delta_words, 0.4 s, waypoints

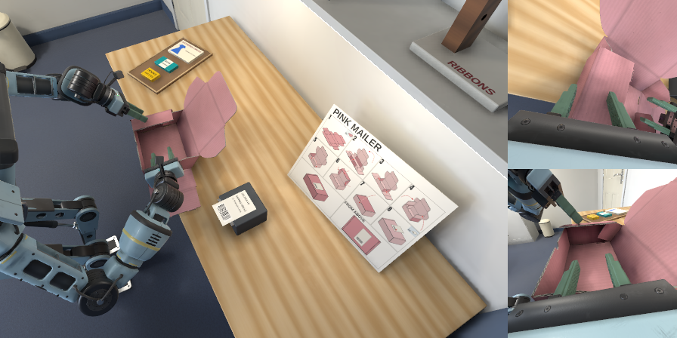R -311 860 613, -29 24 93, 93 -16 33, 46. L -404 836 768, 63 77 9, 49 -30 -82, 53. Base. Camera 1694, 0 84 54, 100 0 0

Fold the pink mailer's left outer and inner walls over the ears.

R right 1 down 7 tipaway 1 tipright 1 open 1 L right 2 down 19 near 2 tipaway 15 tipleft 9 open 1 B500500500
